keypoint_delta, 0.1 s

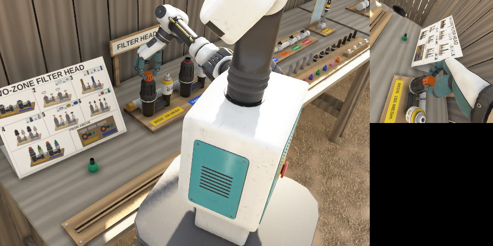R -84 773 1189, 1 100 0, -92 1 -38, 29, tips 15 27 125, 24 69 126, 7 73 126, -10 41 66, -21 39 60. Base. Camera 987, 4 65 76, 100 -6 0

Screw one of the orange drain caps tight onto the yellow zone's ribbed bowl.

R501500501486500484511500515t501509498i498495499m500492498r500500499l500501499 B500500500
